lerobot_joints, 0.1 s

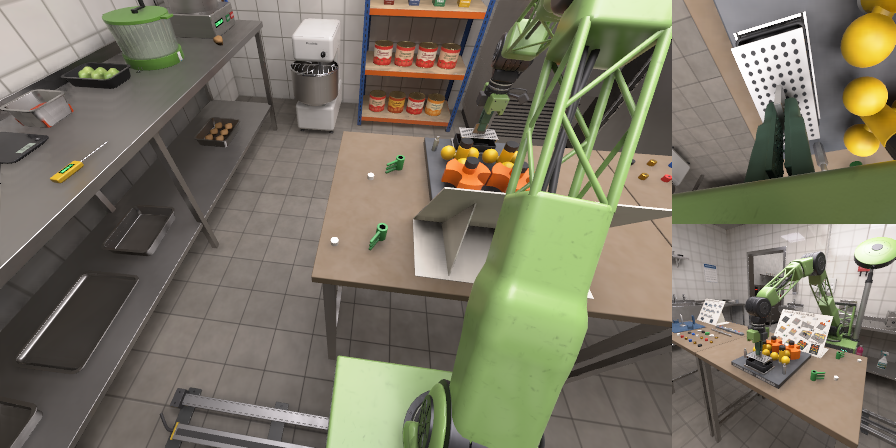R joints 11 41 85 0 54 79, 933 -171 99, 0 0 -100, -100 0 0, 5. Torso joints 565. Base. Camera 16 205 622, 64 9 -77, 13 -99 0
{"j1.pos": 11.1, "j2.pos": 41.3, "j3.pos": 84.7, "j4.pos": 0.0, "j5.pos": 54.0, "j6.pos": 78.8, "grip.pos": 5, "t1.pos": 565.4, "forward.pos": 0.0, "left.pos": 0.0, "turn_left.pos": 0.0}

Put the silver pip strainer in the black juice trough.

{"j1.pos": 11.1, "j2.pos": 41.5, "j3.pos": 85.0, "j4.pos": 0.0, "j5.pos": 53.5, "j6.pos": 78.8, "grip.pos": 0, "t1.pos": 565.3, "forward.pos": 0.0, "left.pos": 0.0, "turn_left.pos": 0.0}
